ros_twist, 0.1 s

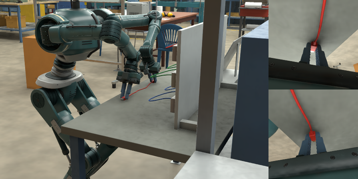R 335 -52 16, 0 -46 -89, 100 -1 0, 15. L 338 292 17, 2 48 -88, -100 1 -1, 15. Base. Camera 1120 -1502 555, -43 85 -29, 89 45 0

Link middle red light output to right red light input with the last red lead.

right_twist: {linear: {x: 0.011, y: -0.005, z: 0.130}, angular: {x: 0.00, y: 0.00, z: 0.44}}
right_gripper: {position: 0.000}
left_twist: {linear: {x: 0.015, y: -0.014, z: 0.130}, angular: {x: 0.00, y: 0.00, z: -0.44}}
left_gripper: {position: 0.000}
cmd_vel: {linear: {x: 0.000, y: 0.000}, angular: {z: 0.00}}
